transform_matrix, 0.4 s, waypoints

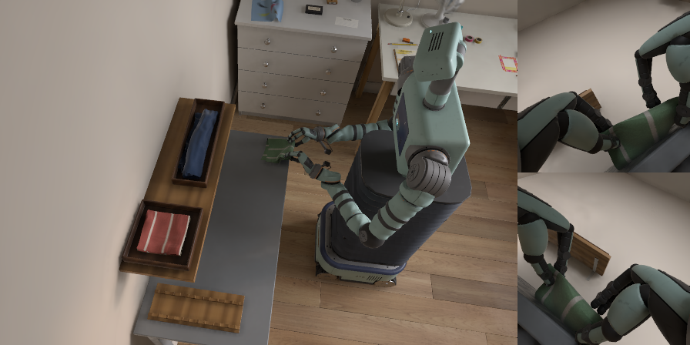R 462 -96 844, 85 34 -40, 41 6 91, 26, tips 14 0 104, 18 38 104, 4 39 105. L 466 -18 846, 84 -38 -40, -40 8 -91, 3, tips 13 -26 106, 18 -41 105, 3 -42 107. Base. Camera 526 926 2111, 3 -55 -83, -99 -11 4
right matrix: -0.336 0.408 0.849 0.462 0.938 0.064 0.340 -0.096 0.084 0.911 -0.405 0.844; gripper: 0.026; thumb: 0.014 0.000 0.104; index: 0.018 0.038 0.104; middle: 0.004 0.039 0.105
left matrix: -0.377 -0.396 0.837 0.466 -0.922 0.080 -0.378 -0.018 0.083 -0.915 -0.396 0.846; gripper: 0.003; thumb: 0.013 -0.026 0.106; index: 0.018 -0.041 0.105; middle: 0.003 -0.042 0.107
base: 0.000 0.000 0.000

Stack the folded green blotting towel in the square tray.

right matrix: -0.336 0.404 0.851 0.464 0.938 0.064 0.340 -0.096 0.083 0.912 -0.400 0.843; gripper: 0.000; thumb: 0.014 0.026 0.103; index: 0.017 0.028 0.100; middle: 0.004 0.033 0.103
left matrix: -0.377 -0.397 0.837 0.467 -0.922 0.080 -0.378 -0.018 0.083 -0.914 -0.396 0.845; gripper: 0.000; thumb: 0.015 -0.049 0.098; index: 0.016 -0.028 0.099; middle: 0.004 -0.034 0.102
